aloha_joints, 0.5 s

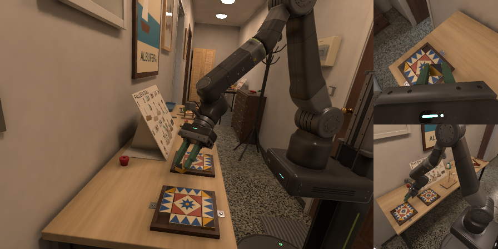R joints -16 39 94 68 28 91, 561 215 115, 39 56 -73, 77 -64 -8, 29. Torso joints 509. Camera 560 724 389, 0 -96 -29, -100 -3 9
[-0.274, 0.683, 1.635, 1.180, 0.486, 1.582, 0.26, 0.509]

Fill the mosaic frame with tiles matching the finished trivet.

[-0.325, 0.793, 1.447, 1.115, 0.692, 1.406, 0.00, 0.509]
